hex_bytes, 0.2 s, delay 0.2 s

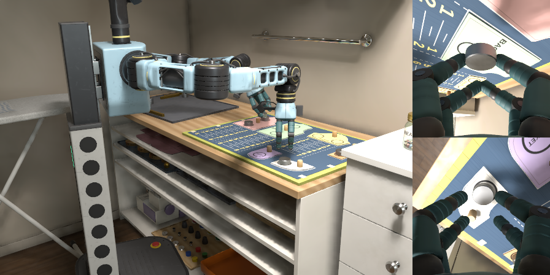R 237 424 1227, -2 100 -10, 18 10 98, 32, tips 19 -24 131, 19 24 131, -19 25 131, -19 -24 131. L 229 410 1598, 45 87 -19, 36 1 93, 29, tips 19 22 130, 19 -23 131, -19 -5 125, -19 5 126. Base. Camera 506, -1 31 95, 100 4 0

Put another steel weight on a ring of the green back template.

800800800800800800B6C8008008008008008008008008008008008007CC7D781F80D7FB810DDF800800800800800800800800800800800800800800800
